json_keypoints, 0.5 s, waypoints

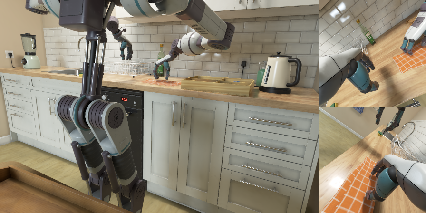R 705 96 953, 0 0 -100, 1 100 0, 62, tips 21 17 153, 30 99 155, 6 99 155. L 620 353 1084, 0 1 -100, -100 0 0, 45, tips 21 -25 153, 30 -91 155, 6 -90 154. Base. Camera -654 -606 1128, 86 45 -25, 47 -88 3
{"right": {"points": [705.6, 95.5, 1073.1, 704.6, 54.7, 953.0, 705.8, 137.0, 953.3], "thumb": [21.3, 16.5, 152.9], "index": [29.7, 99.2, 154.7], "middle": [5.7, 99.4, 154.8]}, "left": {"points": [619.8, 352.3, 1204.1, 587.2, 353.2, 1084.1, 652.7, 353.3, 1084.1], "thumb": [21.2, -24.6, 153.2], "index": [29.8, -90.6, 154.8], "middle": [5.5, -90.4, 154.2]}, "base": [0.0, 0.0, 0.000]}

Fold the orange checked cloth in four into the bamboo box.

{"right": {"points": [706.0, 97.7, 1047.2, 704.8, 56.7, 927.0, 706.1, 139.4, 927.3], "thumb": [21.5, 16.2, 152.9], "index": [29.7, 99.4, 154.7]}, "left": {"points": [619.8, 352.4, 1203.2, 587.1, 353.2, 1083.2, 652.5, 353.3, 1083.2], "thumb": [21.2, -24.8, 153.2], "index": [29.8, -90.7, 154.8], "middle": [5.6, -90.5, 154.2]}, "base": [0.2, 0.0, 0.000]}
